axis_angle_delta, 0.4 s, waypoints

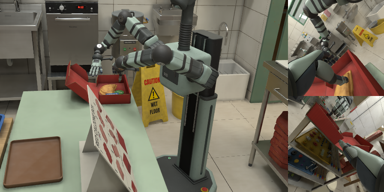R 364 -428 856, 20 27 -94, 55 77 33, 25, tips 47 87 63, 22 120 81, 4 129 86, -15 122 82. L 328 -216 941, -10 -32 -94, 27 90 -33, 57, tips 12 -4 105, 18 -74 105, 3 -74 105, -10 -74 102. Base. Camera 1161 1317 1674, -49 -75 -44, -85 53 5

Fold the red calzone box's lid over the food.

right position: -6.3 3.0 -1.2; rotation: -0.32 0.26 -0.91 9.7; gripper: 2.5; thumb: 0.0 0.0 0.0; index: 0.0 0.0 0.1; middle: 0.0 0.0 0.0; ring: 0.0 0.0 0.0
left position: 0.0 0.0 0.0; rotation: -0.98 0.16 0.14 0.1; gripper: 5.7; thumb: 0.0 0.0 0.0; index: 0.0 0.0 0.0; middle: 0.0 0.0 0.0; ring: 0.0 0.1 0.0
base: 0.0 0.0 0.0
